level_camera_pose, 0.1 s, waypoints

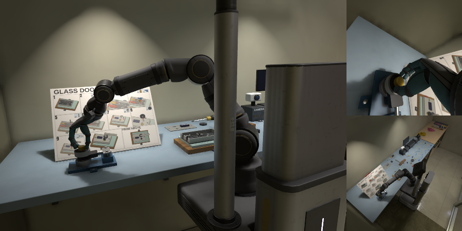R -330 258 768, -1 100 0, -96 -1 27, 29, tips 13 18 105, 20 60 106, 6 60 105. Base. Camera 339, -1 21 98, 100 4 0
R418565442499600500404499527029t500500500i500500500m500500500 B500500500

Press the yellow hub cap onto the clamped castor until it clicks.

R418562442500600500404500527029i501500500 B500501500
